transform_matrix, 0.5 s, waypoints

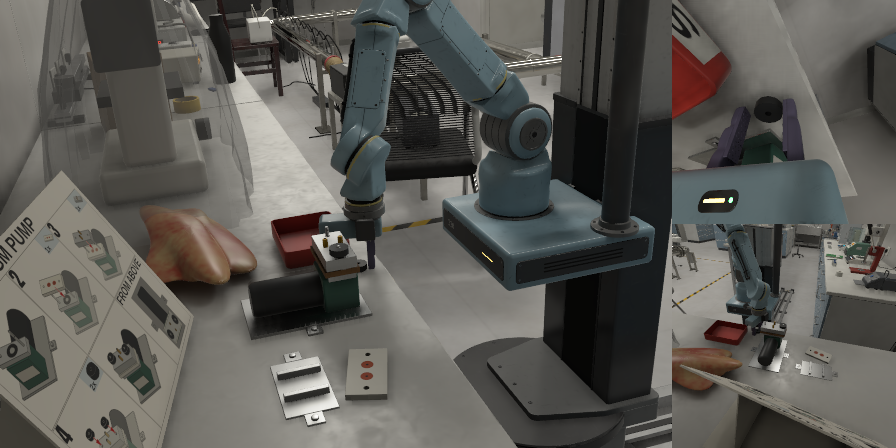R 457 225 17, 0 0 -100, -96 28 0, 40. Camera 754 1292 570, -21 -89 -40, -96 26 -8
matrix: -0.282 -0.959 -0.004 0.457 -0.959 0.282 -0.004 0.225 0.005 0.003 -1.000 0.017; gripper: 0.040

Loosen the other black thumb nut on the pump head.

matrix: -0.717 -0.697 -0.004 0.466 -0.697 0.717 -0.002 0.240 0.004 0.001 -1.000 0.072
